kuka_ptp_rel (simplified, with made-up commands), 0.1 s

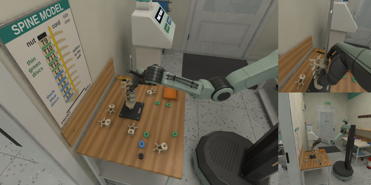R joints -42 52 64 -46 -97 105, 748 382 238, 47 19 -86, 40 -92 2, 30, tips 22 23 130, 22 88 131, 8 54 76, -13 52 67. Torso joints 538. Base. Camera 328 884 825, 42 -57 -71, -81 -59 -1

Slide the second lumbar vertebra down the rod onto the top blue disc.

PTP_REL {A1 -0.01, A2 -0.02, A3 0.05, A4 -0.01, A5 -0.02, A6 -0.01}
GRIP(34.3)
SET_thumb({thumb_x 0.9, thumb_y 0.5, thumb_z -0.7})
